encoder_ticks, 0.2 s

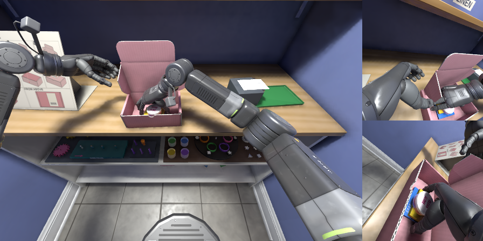R joints 82 6 -63 74 77 -71 -28, 549 114 865, 13 1 -99, 7 100 2, 96, tips 15 -10 123, 24 106 124, 6 107 125, -10 40 66, -21 39 60. L joints 64 53 -25 93 90 -68 44, 583 250 1015, 2 -79 -62, -100 -3 0, 65, tips 15 -3 124, 21 -83 125, 4 -83 125, -12 -83 122, -28 -85 109. Torso joints 187. Base. Head 0 40. Camera 155 2 1266, 66 0 -76, 0 -100 0
2984,2113,1331,2888,2921,1240,1725,96,15,-10,123,24,106,124,6,107,125,-10,40,66,-21,39,60,2779,2656,1765,3109,3071,1271,2551,65,15,-3,124,21,-83,125,4,-83,125,-12,-83,122,-28,-85,109,187,0,0,2048,2049,2503

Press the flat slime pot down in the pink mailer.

2981,2113,1326,2885,2917,1238,1726,87,18,-8,123,24,106,125,6,100,127,-9,40,66,-21,39,60,2779,2657,1766,3110,3071,1272,2551,62,15,-7,124,21,-83,125,4,-84,125,-12,-85,122,-27,-86,110,187,0,0,2048,2049,2503
